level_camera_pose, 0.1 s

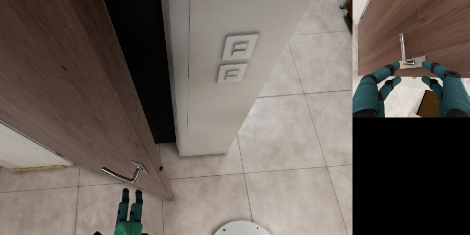R -161 775 73, -12 52 85, 30 -79 53, 46, tips 18 -31 147, 18 31 147, -18 31 147, -18 -31 147. Camera 1866, -3 92 40, 100 3 0
R460694268488552585530421553046t500500500i500500500m500500500r500500500

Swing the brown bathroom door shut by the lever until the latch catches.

R450697271491551586524417551046
